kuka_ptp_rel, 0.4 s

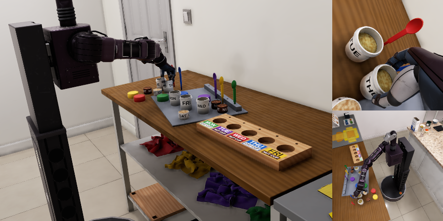R joints 77 -21 -97 41 -122 60 -139, 555 213 54, -4 -18 -98, 88 47 -12, 52, tips 12 7 104, 20 73 105, 5 70 105, -8 34 56, -18 33 50. Torso joints 699. Base. Camera -260 -1392 549, 42 84 -34, 88 -47 -9

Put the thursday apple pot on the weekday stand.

GRIP(49.7)
SET_thumb({thumb_x 0.5, thumb_y 2.4, thumb_z 0.0})
SET_index({index_x 0.0, index_y -1.4, index_z 0.0})
SET_middle({middle_x 0.0, middle_y -4.5, middle_z 0.1})
